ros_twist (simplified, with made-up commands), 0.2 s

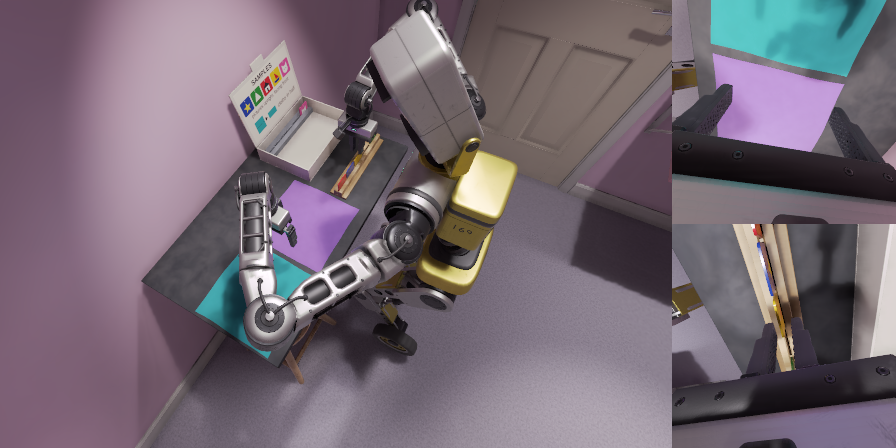R 318 -139 88, 0 0 -100, 100 -1 0, 18. L 363 262 139, 0 0 -100, 100 -3 0, 110. Base. Camera -10 542 933, 26 -41 -87, -88 -47 -4

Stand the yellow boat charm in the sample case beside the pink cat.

right_twist: {linear: {x: -0.024, y: 0.005, z: -0.014}, angular: {x: -0.01, y: -0.02, z: -0.03}}
right_gripper: {position: 0.018}
left_twist: {linear: {x: 0.000, y: 0.000, z: 0.000}, angular: {x: 0.00, y: 0.00, z: 0.00}}
left_gripper: {position: 0.110}
cmd_vel: {linear: {x: 0.000, y: 0.000}, angular: {z: 0.00}}
